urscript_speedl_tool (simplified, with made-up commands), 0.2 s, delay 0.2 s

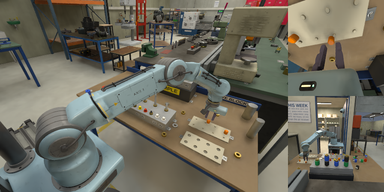R 375 520 574, -1 100 1, -81 -1 59, 25. Base. Camera 572, 0 55 84, 100 0 0

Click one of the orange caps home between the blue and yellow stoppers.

speedl(in_tool([0.001, -0.001, 0.006, 0.00, 0.00, 0.00]), a=5)
rq_move(168)
set_base([0.000, 0.000, 0.00])
